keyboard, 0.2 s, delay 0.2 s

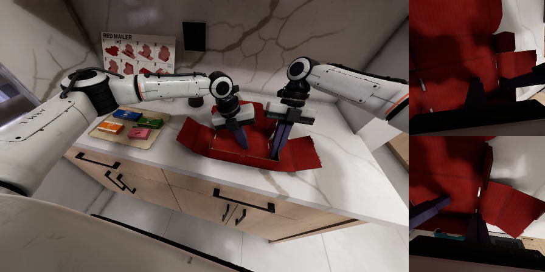R 242 386 271, -12 89 -45, 97 0 -25, 2. L 156 409 324, 45 89 -11, 86 -46 -23, 0. Base. Head 16 48. Camera 1346, 0 74 67, 100 0 0

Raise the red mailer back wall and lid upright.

R> d2 w6 i2 z26
